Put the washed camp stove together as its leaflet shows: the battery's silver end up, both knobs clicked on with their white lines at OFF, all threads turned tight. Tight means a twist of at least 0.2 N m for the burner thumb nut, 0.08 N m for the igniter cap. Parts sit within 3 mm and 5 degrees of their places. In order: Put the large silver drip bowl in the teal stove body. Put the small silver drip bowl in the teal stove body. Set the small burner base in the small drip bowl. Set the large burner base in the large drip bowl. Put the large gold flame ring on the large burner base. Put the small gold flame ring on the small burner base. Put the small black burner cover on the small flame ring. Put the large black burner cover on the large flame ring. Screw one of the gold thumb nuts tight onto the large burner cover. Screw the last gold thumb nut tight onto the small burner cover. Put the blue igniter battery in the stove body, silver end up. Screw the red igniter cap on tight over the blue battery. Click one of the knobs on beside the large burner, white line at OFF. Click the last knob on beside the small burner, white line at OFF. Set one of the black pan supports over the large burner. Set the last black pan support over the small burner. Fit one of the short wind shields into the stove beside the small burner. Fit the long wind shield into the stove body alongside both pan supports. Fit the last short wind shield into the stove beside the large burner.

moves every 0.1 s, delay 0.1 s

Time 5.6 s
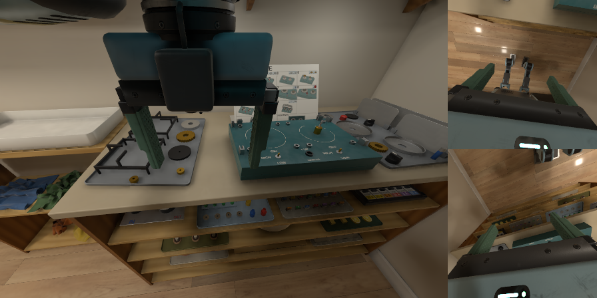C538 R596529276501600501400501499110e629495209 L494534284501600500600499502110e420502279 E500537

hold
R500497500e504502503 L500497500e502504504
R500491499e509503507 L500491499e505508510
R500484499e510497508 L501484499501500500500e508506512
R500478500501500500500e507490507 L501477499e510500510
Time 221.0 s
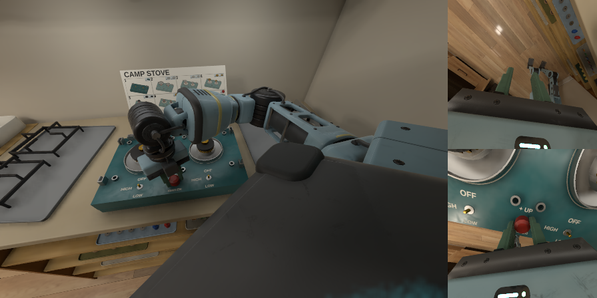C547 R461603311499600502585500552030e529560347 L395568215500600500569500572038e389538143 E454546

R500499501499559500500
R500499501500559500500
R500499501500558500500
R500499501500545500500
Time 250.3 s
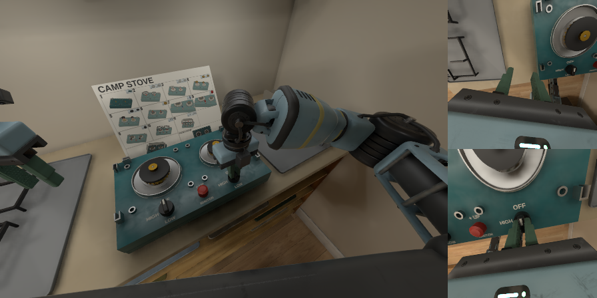C547 R507599316501600499587499549011e583555307 L411567287500600500599500510038e360538236 E494546

R500512500
hold
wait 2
R500508500
R500504500
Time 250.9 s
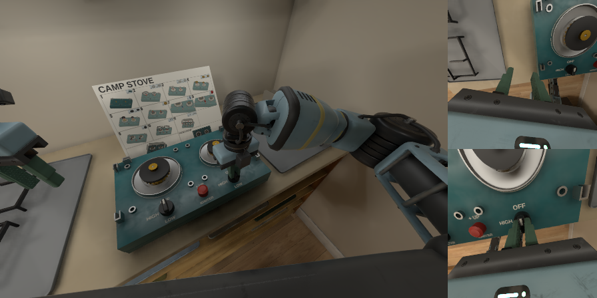C547 R507599316501600501587499549011e583555307 L411567287500600500599500510038e360538236 E494546

R500500500
R499497500
R499496500
hold
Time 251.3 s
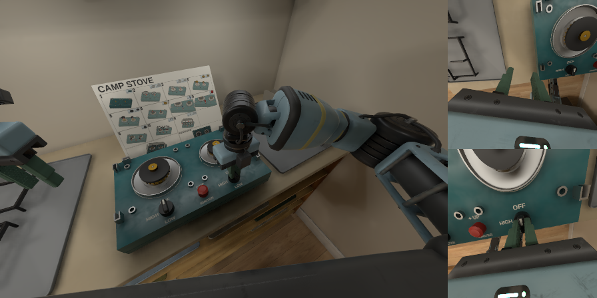C547 R507599315501600500587499549011e583555306 L411567287500600500599500510038e360538235 E494546

hold
R499496500499500500512
hold
hold
hold
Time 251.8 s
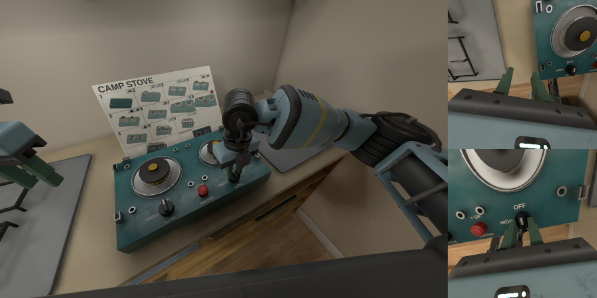C547 R507598315500600500587500549023e583555306 L411567287500600500599500510038e360538235 E494546

hold
hold
R502488500
R506475499e505478500
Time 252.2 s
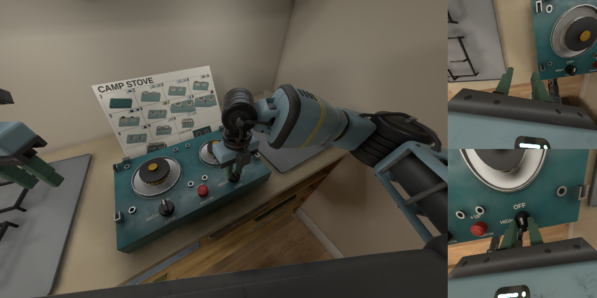C547 R507598315501600499587500549023e583555306 L411567287500600500599500510038e360538235 E494546

R520472497e520471496
R535477494e534480490
R545481492
R548483493
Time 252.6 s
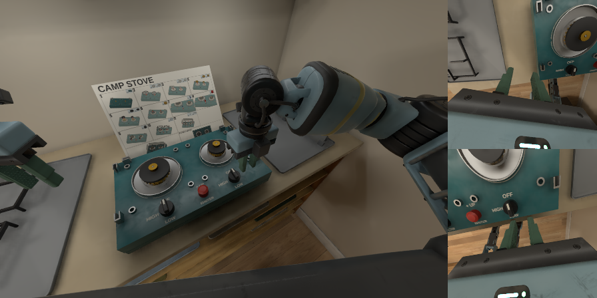C547 R518586314501600500587500549023e591545304 L411567287500600500599500510038e360538235 E494546

R547485492
R547485492
R548484493500500500500
R549484493
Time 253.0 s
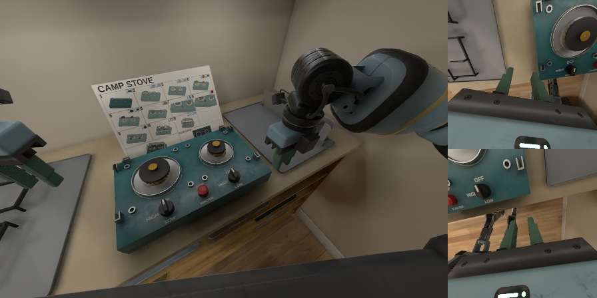C547 R539579311500600500587500549023e610543295 L411567287500600500599500510038e360538235 E494546

R547485493
R547485493500500500500
R547485493e531494463
R545486493
